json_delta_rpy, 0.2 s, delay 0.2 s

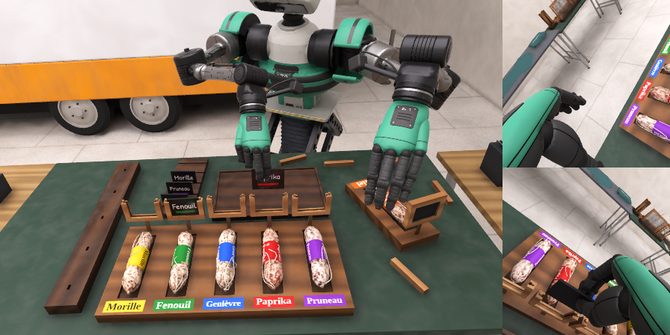R 583 160 1016, 5 4 -100, 87 48 6, 0, tips 15 39 123, 23 53 125, 7 53 125, -10 42 56, -22 42 51. L 626 420 1110, 0 0 -100, -100 0 0, 96, tips 15 12 123, 21 -106 124, 4 -106 125, -13 -107 122, -28 -104 102. Base. Camera 1148 475 1485, -70 -43 -57, -49 87 -5

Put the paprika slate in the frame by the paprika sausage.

{}
